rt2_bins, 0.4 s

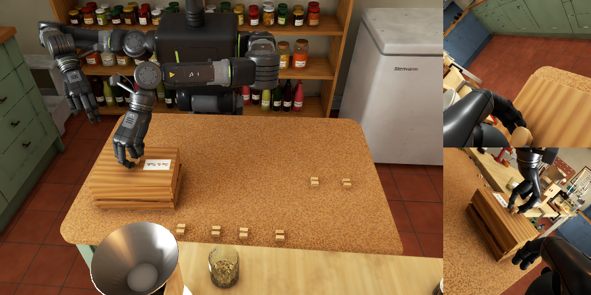R 400 -283 993, 17 12 -98, 81 55 21, 63, tips 15 8 125, 24 85 126, 7 86 126, -10 40 66, -22 39 60. L 580 -99 985, 1 2 -100, -93 38 0, 21, tips 16 -27 124, 24 -64 125, 6 -63 125, -10 -43 56, -22 -42 51. Base. Camera 1209 225 1590, -75 -10 -66, -11 99 -3

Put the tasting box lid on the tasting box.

0 128 128 128 128 128 128 89 128 128 128 128 128 128 128 128 128 128 128 128 128 128 128 128 128 124 128 128 128 240 128 128 128 128 128 128 128 128 128 128 128 128 128 128 128 128 128 128
